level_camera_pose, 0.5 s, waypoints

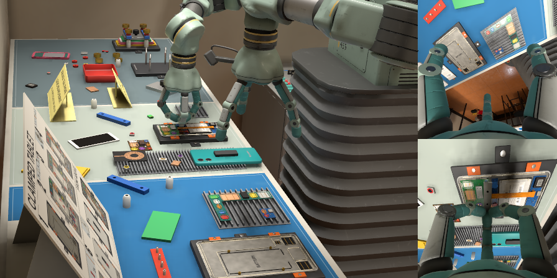R -33 652 1633, 0 100 0, 94 0 -33, 1, tips 0 -12 132, 8 7 132, -3 1 130. L 110 474 1203, 0 100 0, -22 0 97, 142, tips 0 82 147, 71 -41 147, -71 -41 147. Base. Camera 696, 2 39 92, 100 -6 0
R492663658500600500594500467001t500500500i500500500m500500500 L527619551500600500478500597142t500500500i500500500m500500500 B500500500

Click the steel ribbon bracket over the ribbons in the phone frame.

R492662658500600499596500471000t500504498i495495496m502499498
